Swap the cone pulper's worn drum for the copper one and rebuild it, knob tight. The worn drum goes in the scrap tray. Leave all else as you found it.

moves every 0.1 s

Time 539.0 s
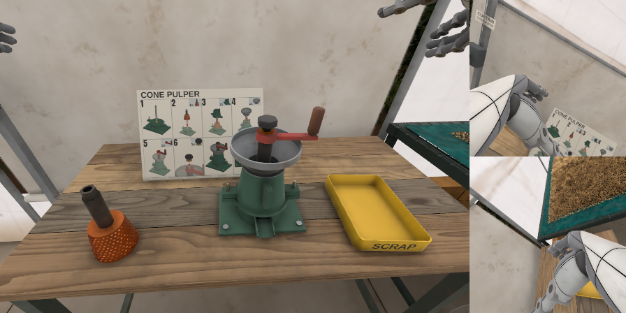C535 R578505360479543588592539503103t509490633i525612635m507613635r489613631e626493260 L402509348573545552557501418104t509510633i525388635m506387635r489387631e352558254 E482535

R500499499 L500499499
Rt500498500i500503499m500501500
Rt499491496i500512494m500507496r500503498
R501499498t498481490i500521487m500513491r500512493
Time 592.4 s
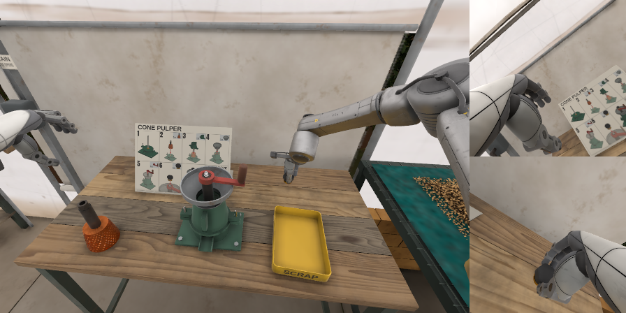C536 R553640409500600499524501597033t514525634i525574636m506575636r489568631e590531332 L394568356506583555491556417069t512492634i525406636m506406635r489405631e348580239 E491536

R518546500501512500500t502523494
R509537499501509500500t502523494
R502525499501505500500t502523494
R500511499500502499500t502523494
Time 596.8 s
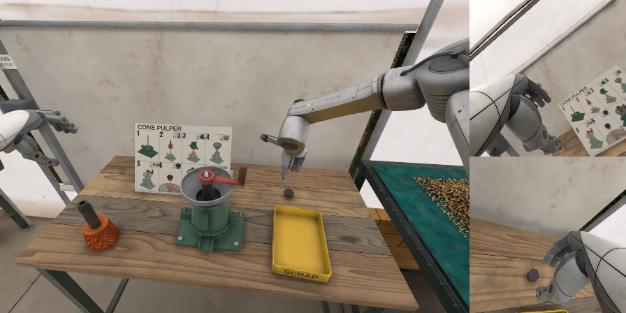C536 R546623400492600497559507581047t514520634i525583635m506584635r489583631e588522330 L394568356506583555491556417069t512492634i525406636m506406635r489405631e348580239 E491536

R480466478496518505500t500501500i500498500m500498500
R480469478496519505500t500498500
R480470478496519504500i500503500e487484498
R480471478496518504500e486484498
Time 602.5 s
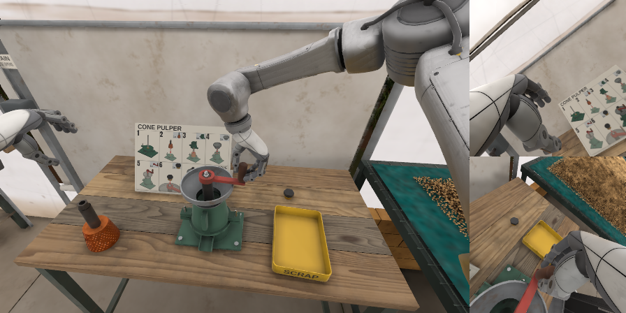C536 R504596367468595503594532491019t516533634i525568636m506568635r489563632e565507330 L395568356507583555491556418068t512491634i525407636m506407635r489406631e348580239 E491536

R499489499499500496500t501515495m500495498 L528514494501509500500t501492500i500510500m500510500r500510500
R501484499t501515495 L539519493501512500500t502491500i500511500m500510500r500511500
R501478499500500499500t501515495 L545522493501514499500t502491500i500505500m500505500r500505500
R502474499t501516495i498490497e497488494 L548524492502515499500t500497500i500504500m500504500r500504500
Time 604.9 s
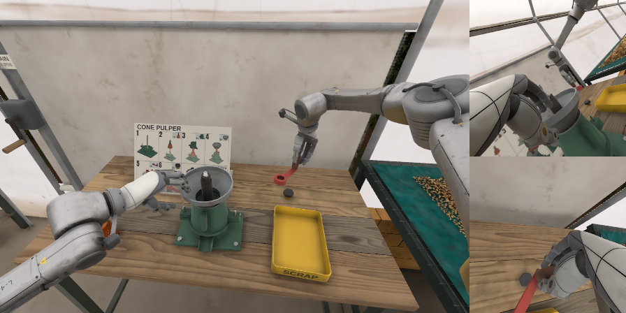C536 R559622414476593473562536570019t516533634i525568636m506568635r489563632e590538333 L459608351544579543444561445041t514478634i525420635m506420635r489419632e365609254 E491536

Rt500516495
Rt500516495 L499499498
Rt500516495
Rt500516495
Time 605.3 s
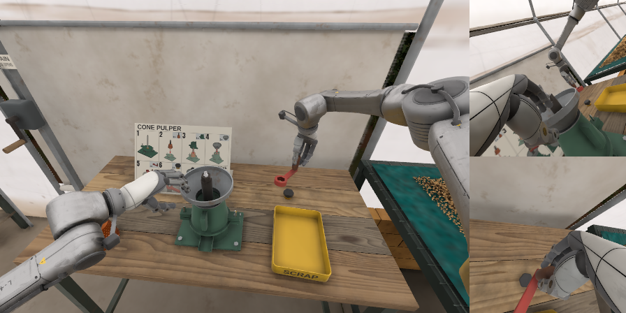C536 R559623414477594473561535571019t516533634i525568636m506568635r489563632e590538333 L459608351544579543444562445041t514478634i525420635m506420635r489419632e365609254 E491536

Rt500516495
R498497498500500501500t500516495
Rt500516495
Rt500516495
Rt500516495
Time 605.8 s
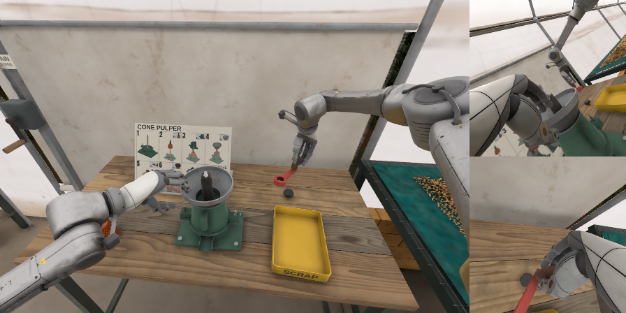C536 R558623414476593473561536571019t516533634i525568636m506568635r489563632e590538333 L459608351544579543444562445041t514478634i525420635m506420635r489419632e365609254 E491536

Rt500516495
Rt500516495 L501500499
Rt500516495 L504506502
Rt500516495 L507512506
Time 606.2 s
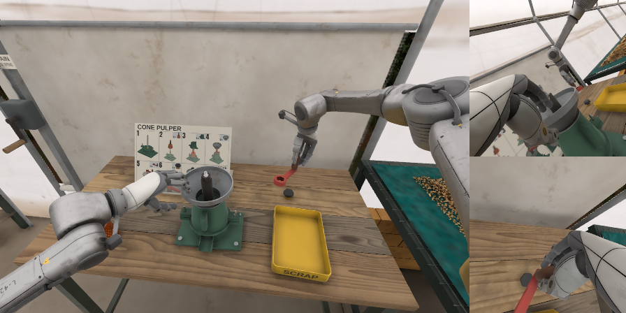C536 R559623414476593473561536571019t516533634i525568636m506568635r489563632e590538333 L460609352544579543444562445041t514478634i525420635m506420635r489419632e366610255 E491536

Rt500516495 L509516508
Rt500516495 L509517509
Rt500516495 L507513507
R499498498t499516495 L505509504
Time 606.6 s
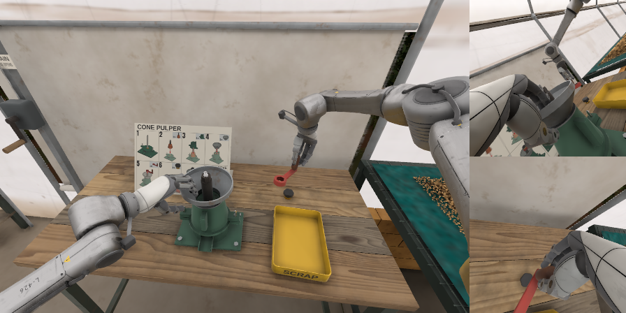C536 R558623414476593473561536571019t516533634i525568636m506568635r489563632e590538333 L464616356544579543444561445041t514478634i525420635m506420635r489419632e371614257 E491536

Rt499516495
Rt499516495
Rt499516495
Rt499516495 L500499499t501496500i500503500m500503500r500504500
Rt499516495 Lt501495500i500505500m500505500r500505500
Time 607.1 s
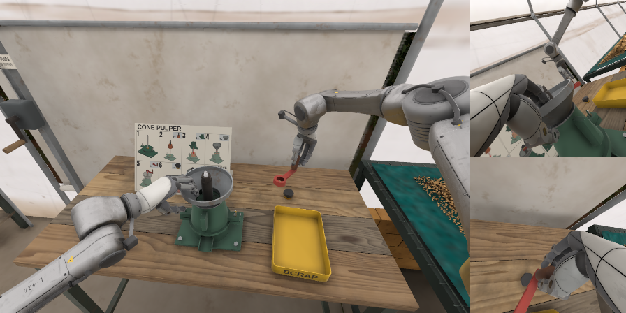C536 R558623414476593473561536571019t516533634i525568636m506568635r489563632e590538333 L464617356544579543444562445040t514477634i525421635m506421635r489420631e372615257 E491536

Rt499516495m500496499 Lt501495500m500505500r500505500
Rt499516495 Lt501496500i500505500m500505500r500505500
Rt499516495 Lt501496500i500505500m500505500r500505500
Rt499516495 Lt501496500i500505500m500505500r500505500
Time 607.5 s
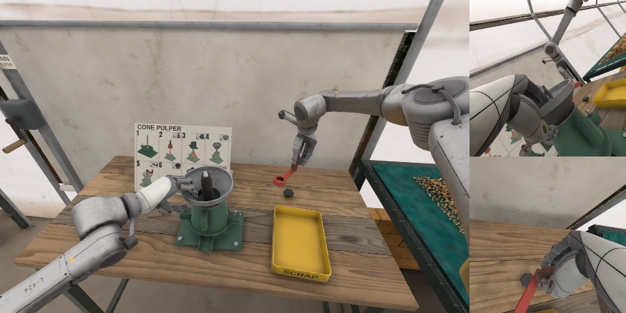C536 R558623414476593473561536571019t516533634i525568636m506568635r489563632e590538333 L464617356544579543444561445029t515472634i525427635m506426635r489426632e372615257 E491536

Rt499516495 Lt501496500i500505500m500505500r500505500
Rt499516495 Lt501496500i500505500m500505500r500505500
Rt499516495 Lt501496500i500505500m500505500r500506500
Rt499516495 Lt501496500i500505500m500505500r500506500
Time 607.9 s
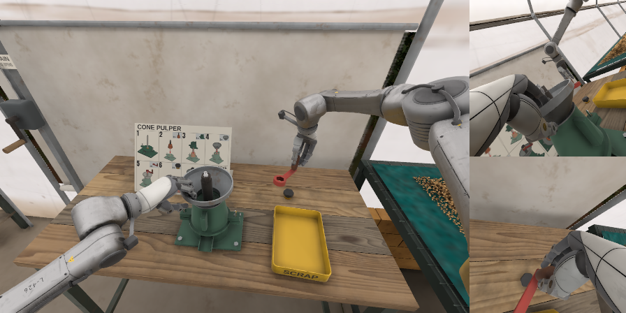C536 R558623414476593473561536571019t516533634i525568636m506568635r489563632e590538333 L464617356544579543444562445016t516466634i525434635m506434635r489434632e372615257 E491536

Rt499516495 Lt501496500i500505500m500505500r500506500
Rt499516495 Lt501496500i500505500m500505500r500506500
Rt499516495 Lt501496500i500505500m500505500r500501499
Rt499516495 Lt501496500i500506500m500505500r500500499
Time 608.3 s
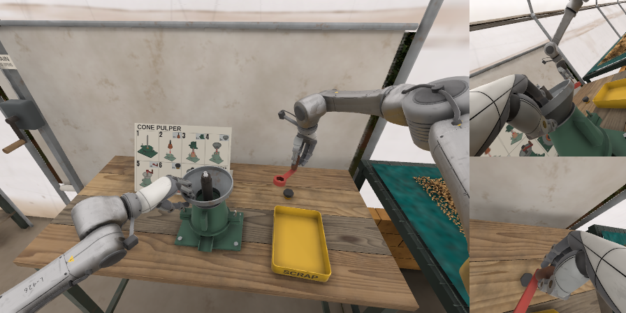C536 R558623414476593473561536571019t516533634i525568636m506568635r489563632e590538333 L464616356544579543444562445007t516462634i525439636m506439635r489438633e371615257 E491536

Rt499516495 Lt501496500i500501500m500505500
Rt499516495 Lt501496500m500500499
Rt499516495i499490497 Lt501496500m500500499
Rt499516495 Li500503499m500503499
